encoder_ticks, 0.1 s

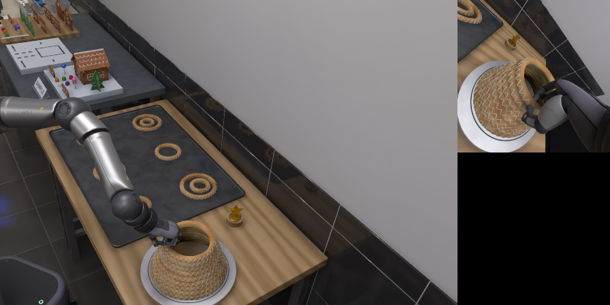R joints 147 69 -104 62 -87 57 91, 27 -742 125, 0 1 -100, 53 -85 -1, 3, tips 16 29 91, 16 52 91, 6 38 52, -8 36 47. Torso joints 773. Base. Camera -652 -1095 1022, 77 23 -60, 35 -93 9
3722,2835,869,2759,1062,2695,3089,3,16,29,91,16,52,91,6,38,52,-8,36,47,773,0,0,2048

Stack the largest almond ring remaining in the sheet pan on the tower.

3719,2819,882,2784,1064,2678,3089,0,17,38,86,17,44,87,6,38,52,-8,36,46,773,0,0,2048
